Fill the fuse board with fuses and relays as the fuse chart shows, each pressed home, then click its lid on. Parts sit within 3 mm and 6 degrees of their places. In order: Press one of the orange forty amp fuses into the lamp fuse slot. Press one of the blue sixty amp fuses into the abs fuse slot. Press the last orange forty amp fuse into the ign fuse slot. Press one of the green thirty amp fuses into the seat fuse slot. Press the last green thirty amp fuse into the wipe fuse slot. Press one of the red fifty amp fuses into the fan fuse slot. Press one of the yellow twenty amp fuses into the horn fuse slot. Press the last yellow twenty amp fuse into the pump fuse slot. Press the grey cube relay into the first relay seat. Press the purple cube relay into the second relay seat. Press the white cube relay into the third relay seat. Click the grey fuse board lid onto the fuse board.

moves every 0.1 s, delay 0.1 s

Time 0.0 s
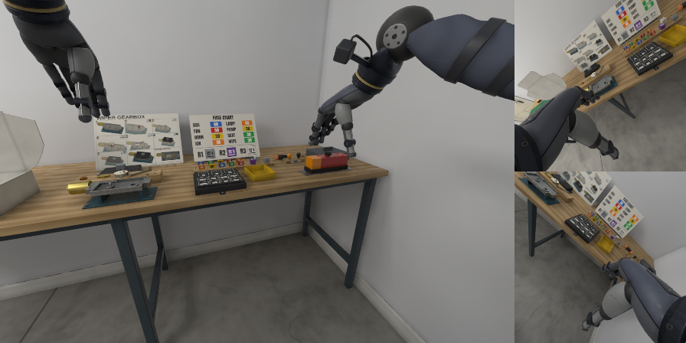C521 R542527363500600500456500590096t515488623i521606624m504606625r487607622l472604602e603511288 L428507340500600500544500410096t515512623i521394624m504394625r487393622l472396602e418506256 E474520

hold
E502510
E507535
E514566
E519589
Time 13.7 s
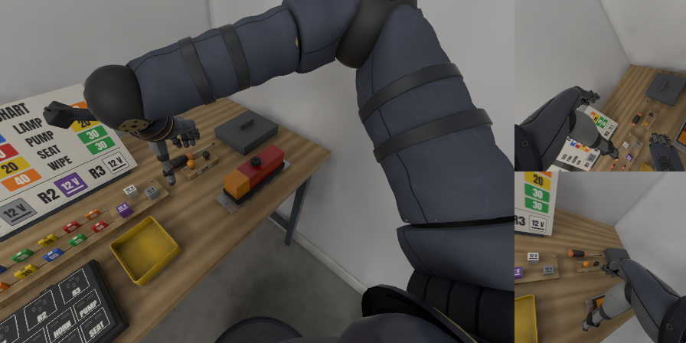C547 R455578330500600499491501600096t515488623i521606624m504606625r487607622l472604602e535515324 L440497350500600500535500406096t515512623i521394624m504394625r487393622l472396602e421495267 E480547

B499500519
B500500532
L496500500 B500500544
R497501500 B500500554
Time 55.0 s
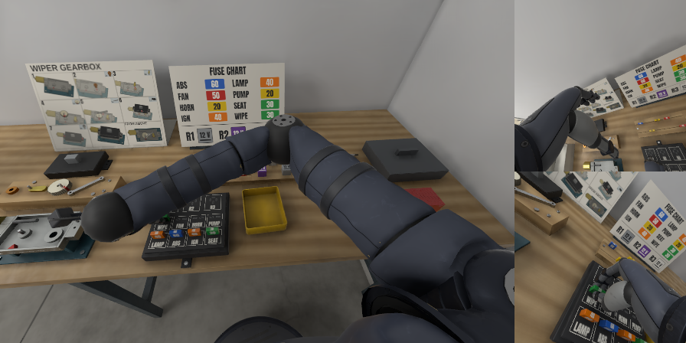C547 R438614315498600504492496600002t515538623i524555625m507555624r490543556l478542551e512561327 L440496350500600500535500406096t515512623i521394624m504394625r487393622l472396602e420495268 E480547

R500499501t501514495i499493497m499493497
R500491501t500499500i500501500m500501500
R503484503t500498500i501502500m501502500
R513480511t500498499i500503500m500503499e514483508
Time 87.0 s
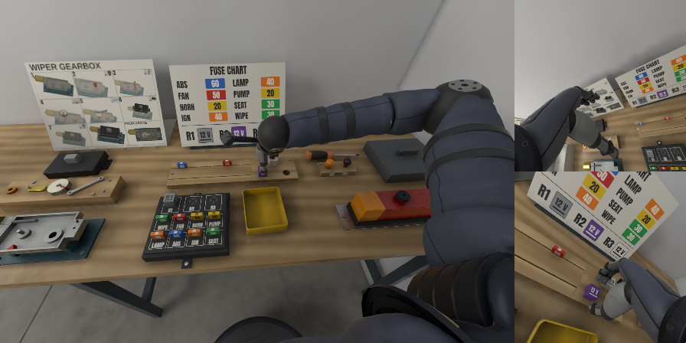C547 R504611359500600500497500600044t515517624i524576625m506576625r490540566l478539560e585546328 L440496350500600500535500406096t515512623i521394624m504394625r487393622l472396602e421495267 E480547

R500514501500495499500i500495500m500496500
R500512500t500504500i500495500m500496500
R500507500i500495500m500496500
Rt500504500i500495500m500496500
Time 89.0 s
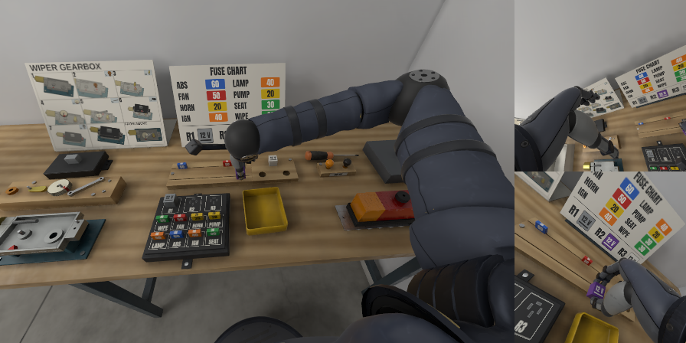C547 R485608348501600500491500600023t515527624i525564626m507565625r490540558l479540553e566544334 L440497350500600500535500406096t515512623i521394624m504394625r487393622l472396602e421495267 E480547

R454499472
R455500472r499501499l500501499
R460502476
R467503481
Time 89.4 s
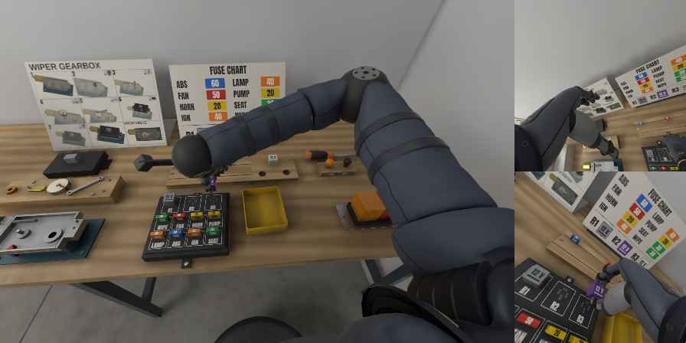C547 R465607336500600500492500600023t515527624i525564626m507565625r490541557l479541552e543543335 L440496350500600500535500406096t515512623i521394624m504394625r487393622l472396602e421495267 E480547

R479504487500500501500r500502499e474503495
R489504492e486501497
R496503497
hold
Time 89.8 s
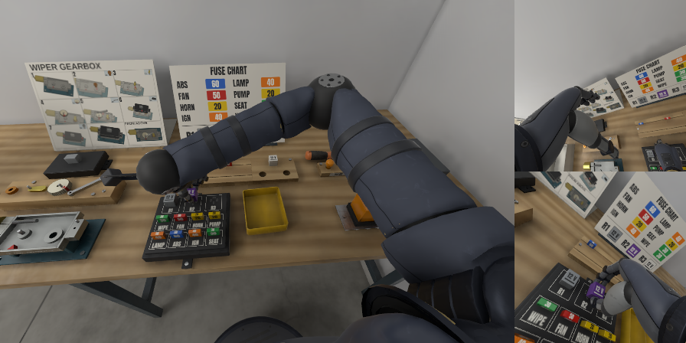C547 R455609330500600500492500600023t515527624i525564626m507565625r490543556l478541551e531545333 L440497350500600500535500406096t515512623i521394624m504394625r487393622l472396602e421495267 E480547

hold
hold
R500501500500504500500
R500502501500506500500
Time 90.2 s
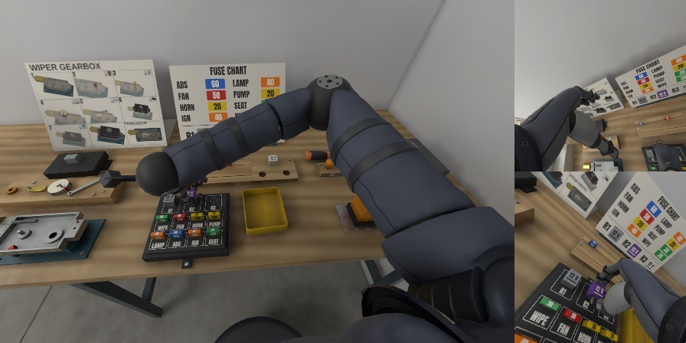C547 R455610330500600500492500600023t515527624i525564626m507565625r490543556l478541551e531546333 L440497350500600500535500406096t515512623i521394624m504394625r487393622l472396602e421495267 E480547

R500503501499504500500
R500504501
R500505500500501500500
R500505499
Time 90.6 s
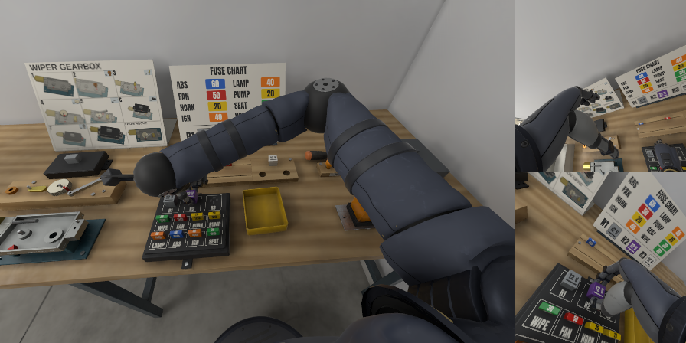C547 R455611330500600499498500600023t515527624i524564626m507565625r490543556l478541551e530547333 L440497350500600500535500406096t515512623i521394624m504394625r487393622l472396602e421495267 E480547

R500505500
hold
hold
hold
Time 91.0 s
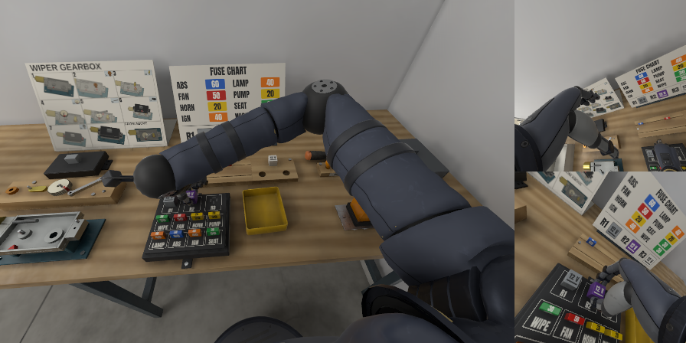C547 R454612330499600500498500600023t515527624i524564626m507565625r490543556l478541551e529548333 L440497350500600500535500406096t515512623i521394624m504394625r487393622l472396602e421495268 E480547

Rt505531488i497483493m498486494r500500501l500500501
R501505500t507546476i495475489m498478489
R501509500t508549472i495473487m498476487
R501513500t509549472i498472487m500476488
R501517500i500471487r500500499l501500499
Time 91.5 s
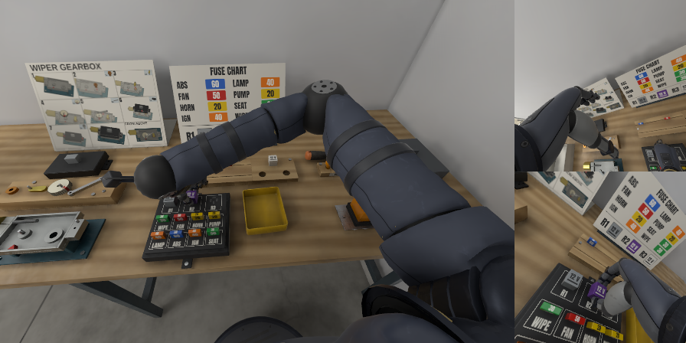C547 R454612330499600500498500600021t513528624i519564625m506565624r490543557l478541552e529548333 L440497350500600500535500406096t515512623i521394624m504394625r487393622l472396602e421495268 E480547

R500520500t508549472i496473488
R500519501
hold
hold
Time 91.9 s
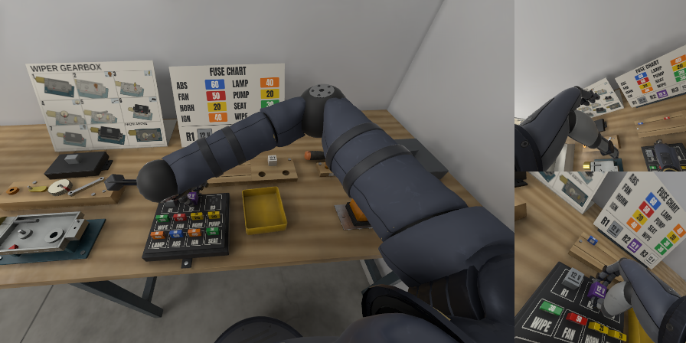C547 R454614331499600501498499600021t514528624i525563625m504564624r490543556l478541551e529550334 L440496350500600500535500406096t515512623i521394624m504394625r487393622l472396602e420495268 E480547

hold
R501507500t506540482i495480492m501482492
R501499500t502515496i498493498m501494498e501495500
R501491500t500499500i501500500m499500500e502490500
R503484501t500498500i502502500m499502500
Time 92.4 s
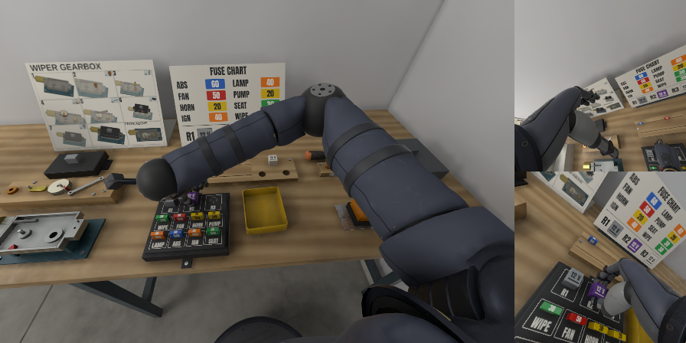C547 R455613330499600500498500600022t514527624i523563625m505564624r490543556l478541551e529549333 L440497350500600500535500406096t515512623i521394624m504394625r487393622l472396602e421495268 E480547

R511478507t500498500i501503500m499503500
R522481515t500498499i500504500m500504500
R533491524t501491500i499511500m501511501r500498504l500500503
R540498530500499500500t501492500m502509501r500499504l500499503e547496505
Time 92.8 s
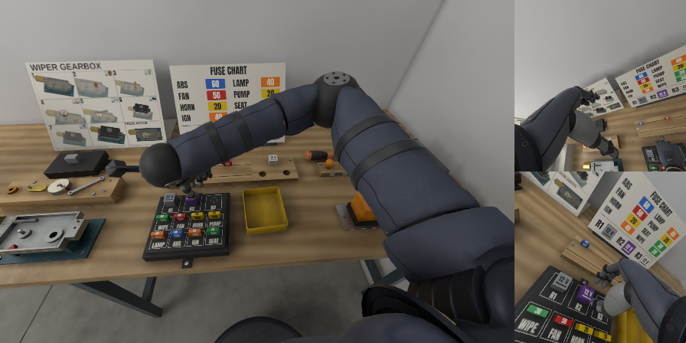C547 R459606334500600500498500600028t514524624i525567626m504568625r490543556l478541551e535544334 L440496350500600500535500406096t515512623i521394624m504394625r487393622l472396602e421495268 E480547

R544501532t501495501r500498507l501498506e551495502
R544500531500499500500m501501500l500499504
R544499531500499500500t500501500i499501500r500500504l500500503
R544500531r500500502l500500502
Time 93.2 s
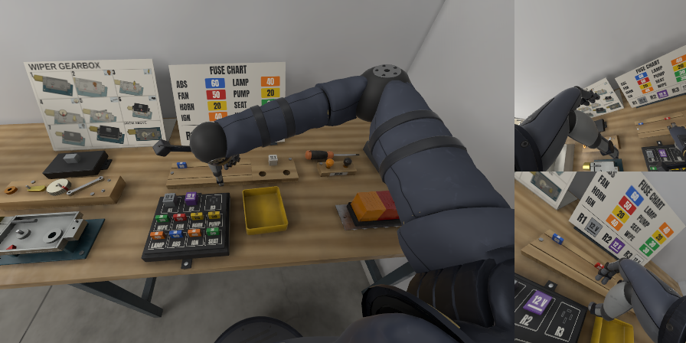C547 R477605346499600500497500600045t515516625i524576625m506576625r490541563l479540556e557542335 L440496350500600500535500406096t515512623i521394624m504394625r487393622l472396602e421495267 E480547

R544501531500499499500r500500502e546499490
R543501532
R542501531500499500500r500500501l500500501
R541503529
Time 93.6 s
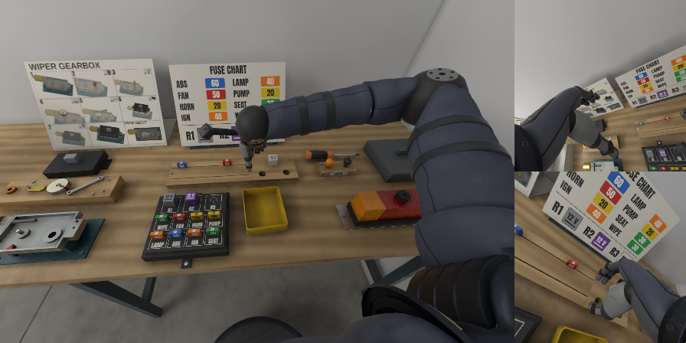C547 R496605360500600500496500600044t515517624i523576625m506576625r490541565l478540558e577543331 L440496350500600500535500406096t515512623i521394624m504394625r487393622l472396602e421495267 E480547

R536506525
R528509520l501499501e519504491
R517511512e510503495
R507510506e504503498
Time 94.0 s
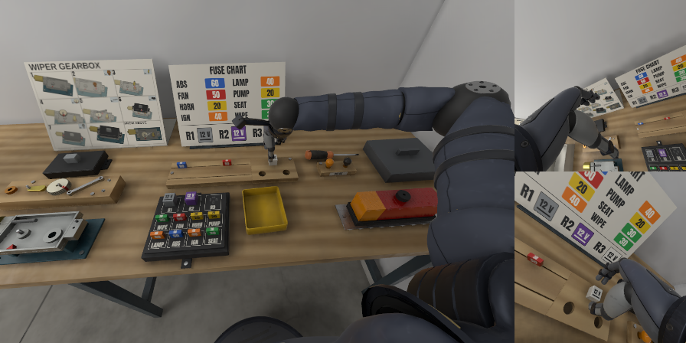C547 R511608371500600499495501600044t515517624i523576625m506576625r490541566l478539559e590546326 L440496350500600500535500406096t515512623i521394624m504394625r487393622l472396602e421495267 E480547

hold
R500501500
hold
hold
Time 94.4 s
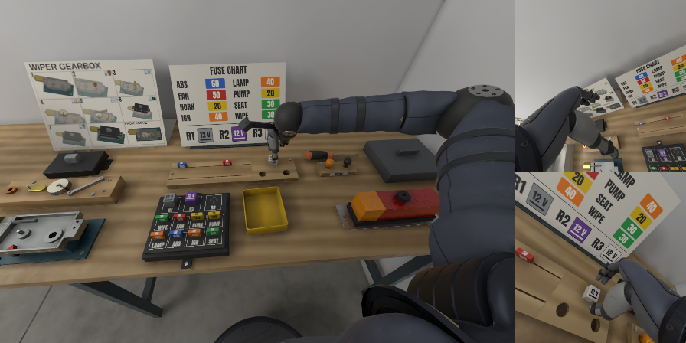C547 R513611373500600500495500600044t515517624i523576625m506576625r490541566l479539560e591547325 L440496350500600500535500406096t515512623i521394624m504394625r487393622l472396602e421495267 E480547

R500506499500498500500t500504500i500496500m500496500
R501513499500496500500t500505500i500495500m500495500
R501515499i500495500m501495500
R501512500t500504500i500495500m501495500
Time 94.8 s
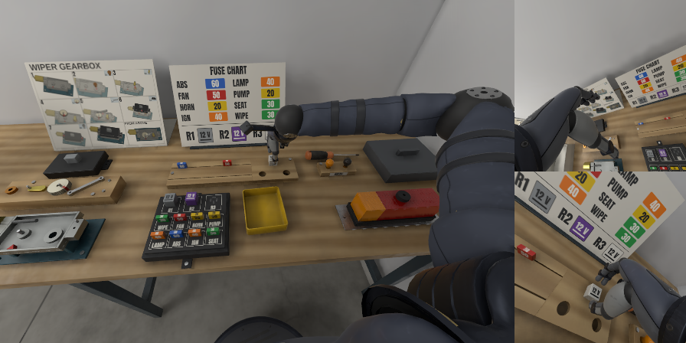C547 R513614373500600500492500600038t515520624i523573626m506573625r490541566l479539560e592548325 L440496350500600500535500406096t515512623i521394624m504394625r487393622l472396602e421495267 E480547

R500506500t500504500i500495500m500495500
Rt500504500i500495500m500495500
Rt500504500i500495500m500495500
Rt500504500i500495500m500495500
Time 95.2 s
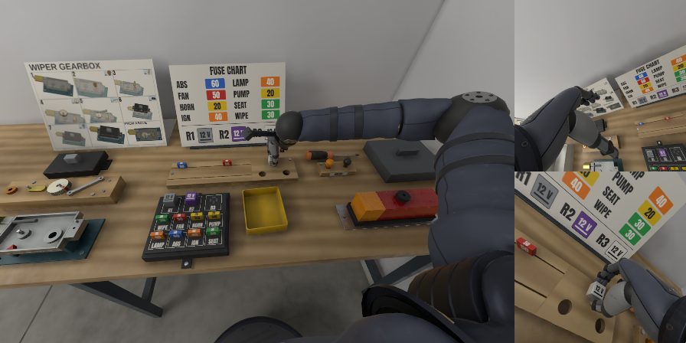C547 R513617373500600500492500600027t515525624i523567626m506567625r490541566l479539560e592549325 L440496350500600500535500406096t515512623i521394624m504394625r487393622l472396602e421495267 E480547

Rt500501500i500499500m500499500
Rt501508498i500497499m500497498r500500499l500500499
Rt501515496i499493498m499494497r500500497l500500497
Rt502520494i499491497m499491496l501500497
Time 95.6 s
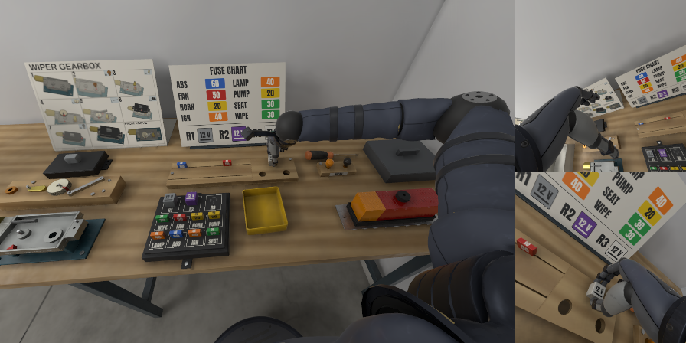C547 R513617373500600500492500600024t515526624i524565626m507565625r490541565l479539559e592549325 L440496350500600500535500406096t515512623i521394624m504394625r487393622l472396602e421495267 E480547

R500495500t501518495r500500497
R499488499t502519495i499490497m500490497r500500497l501501497
R496480496
R491475491r500500497l500500498
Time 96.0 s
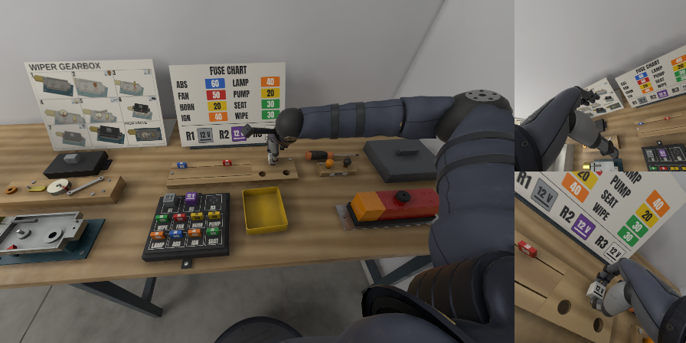C547 R513614372500600500492500600023t515527624i524565625m506565625r490540561l479539555e592549325 L440496350500600500535500406096t515512623i521394624m504394625r487393622l472396602e421495267 E480547

R479481481r500500497l500500498e487487506
R467492470
R460498464
R458500462r499501498l500501498
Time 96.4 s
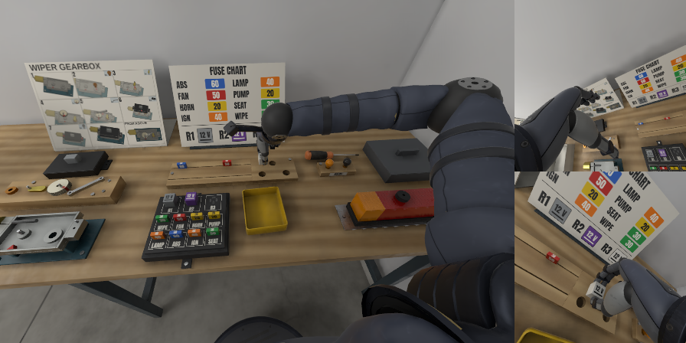C547 R503607363500600500492500600023t515527624i524565625m507565626r491540558l479540553e586545328 L440496350500600500535500406096t515512623i521394624m504394625r487393622l472396602e421495267 E480547

R458500461e457496514
R459500461e453496512
R459500462501500500500e451498510
R460501462r500502499l500501500e449501507
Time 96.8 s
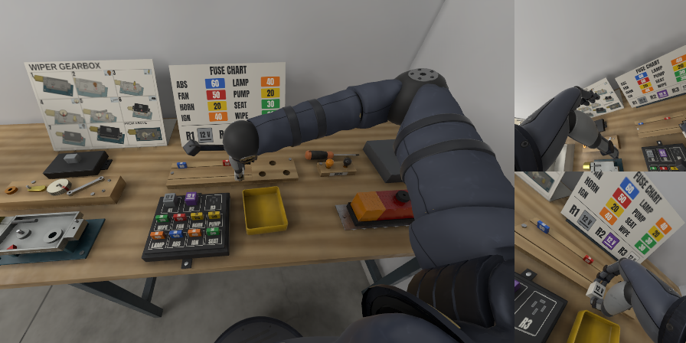C547 R485607346500600500492500600023t515527624i524565625m507565626r490541557l479541551e568543333 L440496350500600500535500406096t515512623i521394624m504394625r487393622l472396602e421495267 E480547

R464501466e455500504
R471503473
R481504482
R489505490
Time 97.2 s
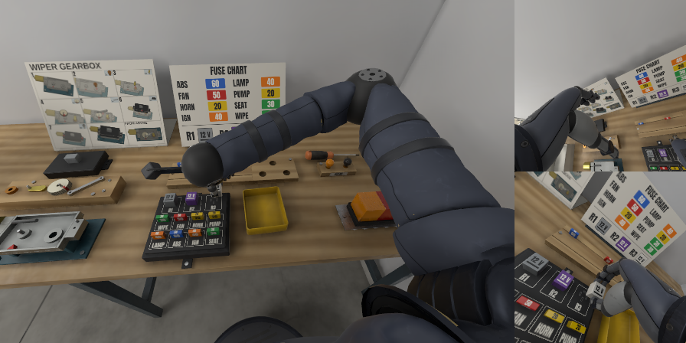C547 R471608333500600501492499600023t515527624i524565625m507565626r490543556l478541551e549544335 L440496350500600500535500406096t515512623i521394624m504394625r487393622l472396602e421495268 E480547

R496503496
hold
hold
R500501500499500500500
R501503501499501499500
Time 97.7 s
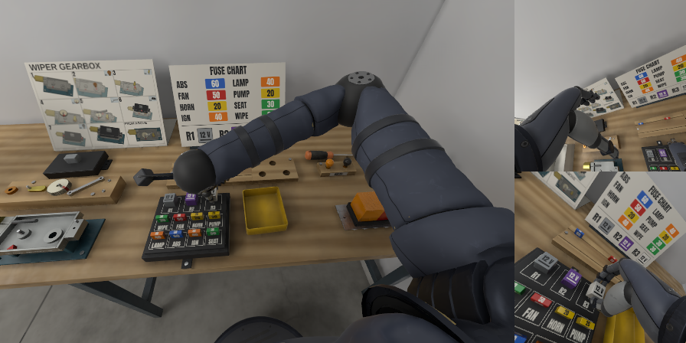C547 R469609331500600501492499600023t515527624i524565625m507565626r490543556l478541551e545545335 L440496350500600500535500406096t515512623i521394624m504394625r487393622l472396602e421495267 E480547

R501504501
R501504500
R500505500
R500506500
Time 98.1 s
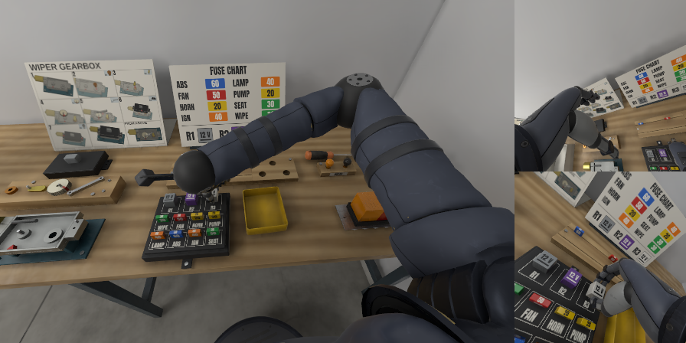C547 R469611331501600500493500600023t515527624i524565625m507565626r490543556l478541551e545546335 L440496350500600500535500406096t515512623i521394624m504394625r487393622l472396602e421495267 E480547

hold
hold
hold
Rt504531488i497484495m499485493r500500501
R500505500t506546476i496476490m498477488
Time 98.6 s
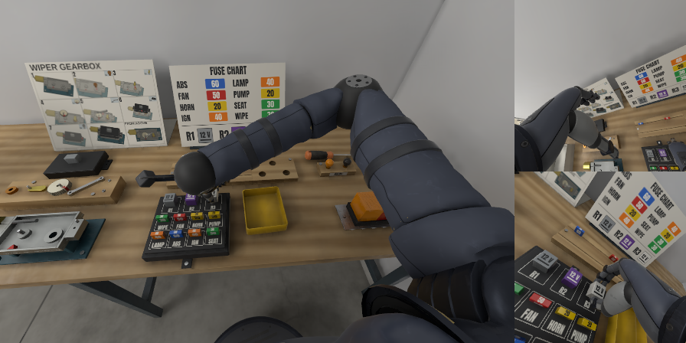C547 R469611332501600500493500600023t515527624i524565625m507564625r490543556l478541551e544547335 L440496350500600500535500406096t515512623i521394624m504394625r487393622l472396602e421495268 E480547

R500509500t507549472i496474488m498475486
R501514500t507549472i497473488m497475487r500500499
R500518500i496474489
R501521500
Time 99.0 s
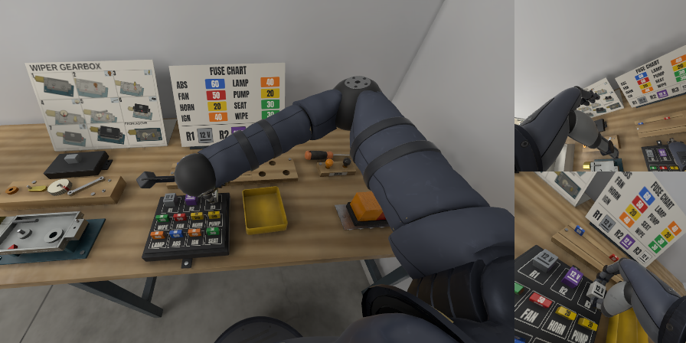C547 R469612332500600500493500600021t515528624i523564625m508564625r490543557l478542551e544548336 L440496350500600500535500406096t515512623i521394624m504394625r487393622l472396602e421495268 E480547

R502519500
hold
hold
hold
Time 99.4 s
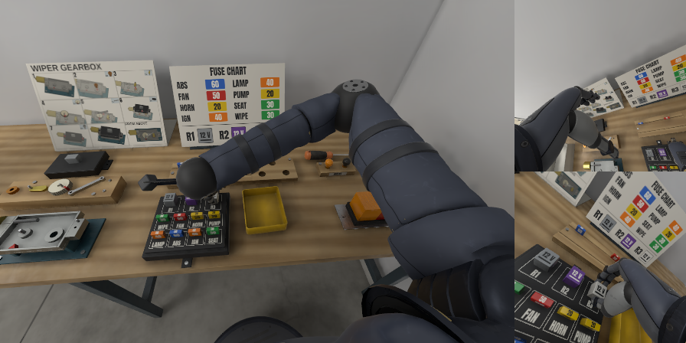C547 R468614332499600501493499600021t514528624i522564625m504564624r490543556l478541551e544549336 L440496350500600500535500406096t515512623i521394624m504394625r487393622l472396602e420495268 E480547

R501508500t506539482i498480492m501481491
R502499500t502514496i500493498m501493498e501495500
R501490500t500499500i500501500m499500500e500489499
R502479500t499498500i500502500m499502500
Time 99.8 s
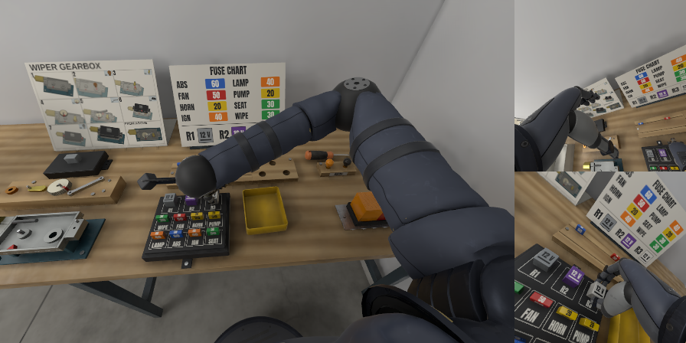C547 R469613331501600500493500600023t515526624i523564625m506564625r490543556l478541551e544548335 L440497350500600500535500406096t515512623i521394624m504394625r487393622l472396602e421495267 E480547

R510463502t499498499i499503500m499503499
R522456505t499498499i500504500m499504499
R536467509t500497500m500504500r500500503l500499501
R547481513t501498501i501502500m501503501r500499504l501498505e555488494
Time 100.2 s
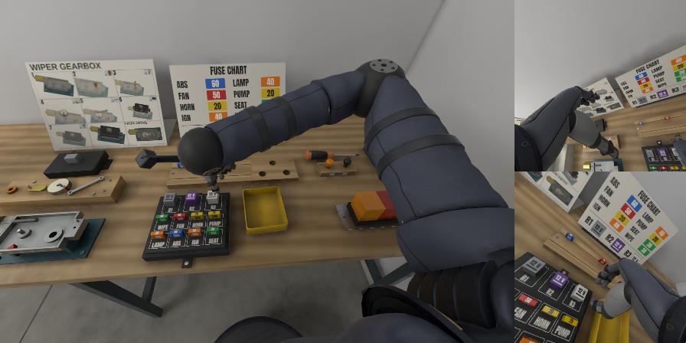C547 R475598333501600500493500600030t514523623i522568625m504568624r490543556l478541551e551540335 L440496350500600500535500406096t515512623i521394624m504394625r487393622l472396602e421495268 E480547

R553493515t501500501i501501500m502502501r500498507l500499504e561495490
R555498515i501501500r500499504l500499503
R555500514r500501503l500500502
R555500514r500500502
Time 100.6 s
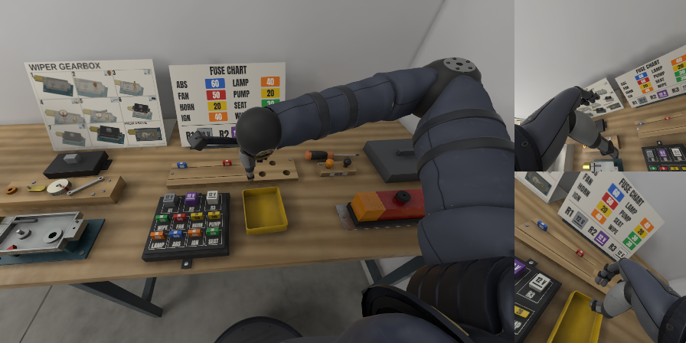C547 R498595339501600500492500600032t515523624i523570625m506570625r490541562l478540556e576538331 L440496350500600500535500406096t515512623i521394624m504394625r487393622l472396602e421495267 E480547

R555500514500499500500l501500502e560509468
R555500515r500500502e559509462
R555500515r500500502l500500502e554511458
R555500514r500499501
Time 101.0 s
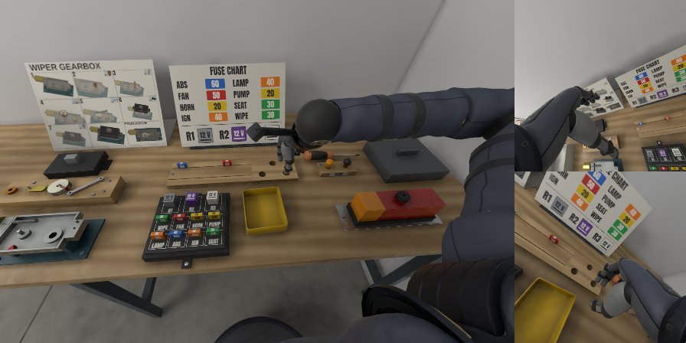C547 R522595346500600500491500600032t515523624i524570625m506570625r490541565l479539558e602542317 L440496350500600500535500406096t515512623i521394624m504394625r487393622l472396602e421495267 E480547

R555500515r500499501
R555500515
R555500515
R554500515500499500500
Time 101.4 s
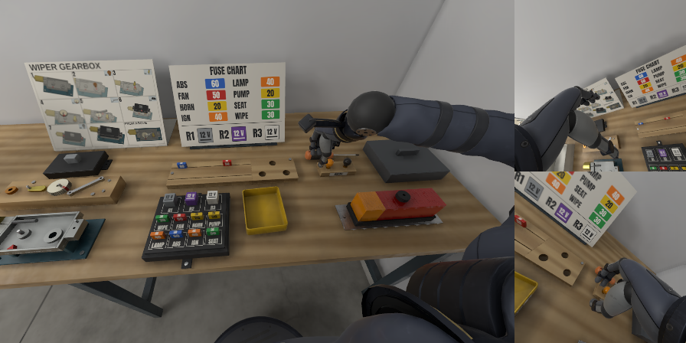C547 R545595352500600500492500600032t515523624i524570625m506570625r490540566l478540559e621549298 L440496350500600500535500406096t515512623i521394624m504394625r487393622l472396602e421495267 E480547

R554500515
R555500515
R555500514
R555500514e507509473
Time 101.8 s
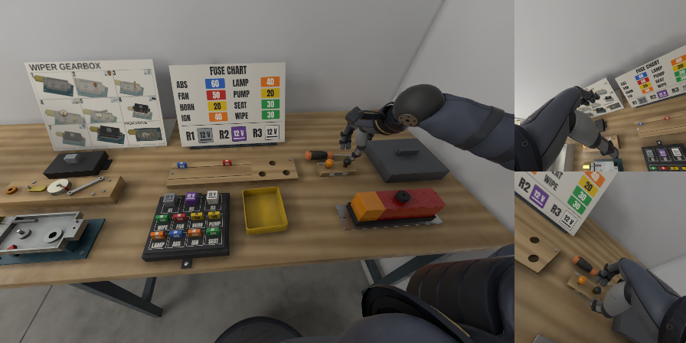C547 R569595359500600499491500600032t515523624i524570625m506570625r490540566l478540559e629554280 L440496350500600500535500406096t515512623i521394624m504394625r487393622l472396602e421495267 E480547

R555500515e505509479
R554500515e503508485
R554500515
R554501514
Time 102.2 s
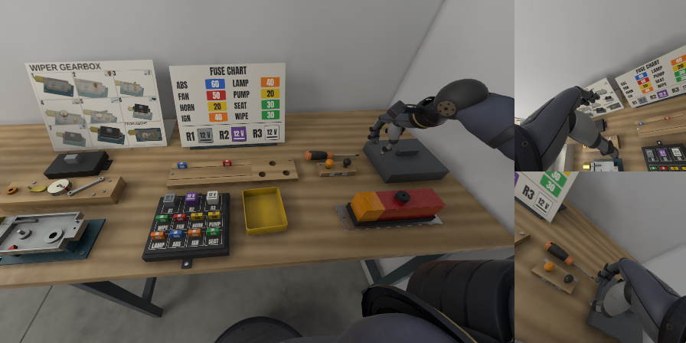C547 R593596365500600499491501600032t515523624i524570625m506570625r490540566l478540559e632558271 L440497350500600500535500406096t515512623i521394624m504394625r487393622l472396602e421495267 E480547

R554504514
R552508514
R541516511
R528522508
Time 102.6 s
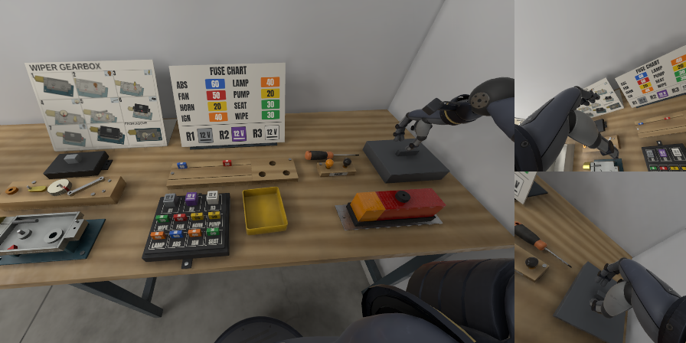C547 R615598371500600500491500600032t515523624i524570625m506570625r490540566l478540559e632558269 L440497350500600500535500406096t515512623i521394624m504394625r487393622l472396602e421495267 E480547

R515520504
R506514501
R501507500
hold
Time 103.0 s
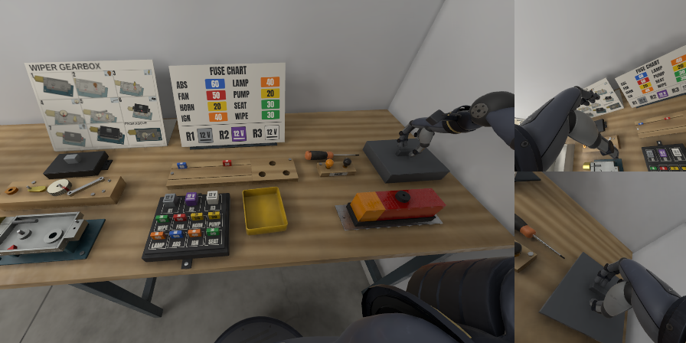C547 R621606373500600499491501600032t515523624i524570625m506570625r490540566l478540559e632558270 L440497350500600500535500406096t515512623i521394624m504394625r487393622l472396602e421495267 E480547

hold
R507501505
R515501510
R516502511500501500500
